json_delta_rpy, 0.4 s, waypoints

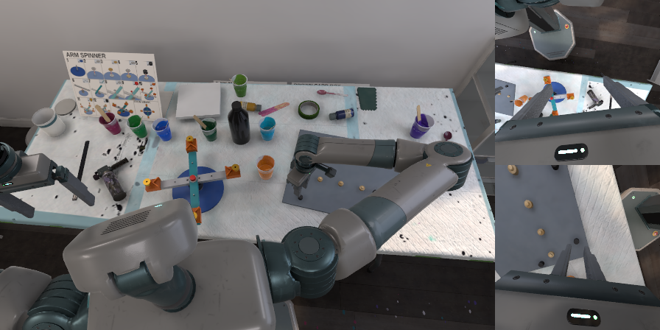R 408 -349 89, -1 0 -100, -62 78 1, 31. L 302 275 485, 0 0 -100, 0 100 0, 128. Base. Camera -55 -139 1098, 51 -3 -86, -18 -98 -7

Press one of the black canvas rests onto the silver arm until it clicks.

{"right": {"position": {"x": -0.5, "y": -5.5, "z": -48.2}, "rotation": {"roll": -0.3, "pitch": -0.3, "yaw": 0.0}}, "left": {"position": {"x": 0.3, "y": 0.3, "z": -0.2}, "rotation": {"roll": 0.0, "pitch": -0.1, "yaw": 0.0}}}
